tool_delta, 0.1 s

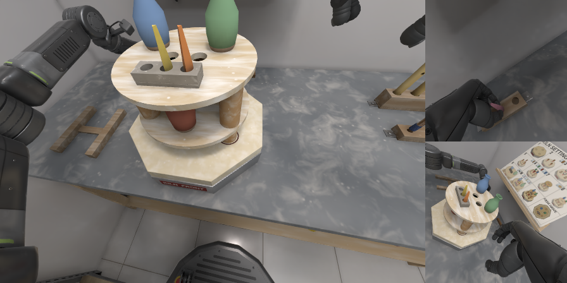R 152 60 174, -1 100 0, -50 -1 87, 46, tips 15 17 125, 24 77 125, 7 78 125, -10 40 66, -22 39 60. L -279 325 570, 12 99 -3, -21 0 -98, 1, tips 15 -35 124, 16 -58 125, 6 -44 70, -10 -41 62, -21 -39 57. Base. Camera 363, -5 83 56, 100 6 0

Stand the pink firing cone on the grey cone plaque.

R500500500500500500501t500500500i500500500m500500500r500500500l500500499 L501500491500500500499t500497500i500503499m500500500r500500500l500500501 B500500500
